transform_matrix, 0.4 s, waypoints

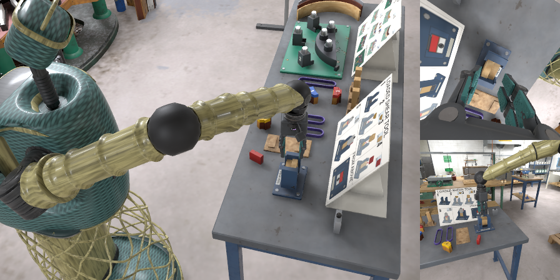R 706 266 157, 0 -1 -100, -98 -18 0, 46. Camera 878 -756 1230, -29 65 -70, 94 34 -8
matrix: 0.183 -0.983 0.000 0.706 -0.983 -0.183 -0.007 0.266 0.007 0.001 -1.000 0.157; gripper: 0.046

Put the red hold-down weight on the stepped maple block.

matrix: 0.665 -0.747 -0.002 0.633 -0.747 -0.665 -0.010 0.296 0.007 0.008 -1.000 0.140
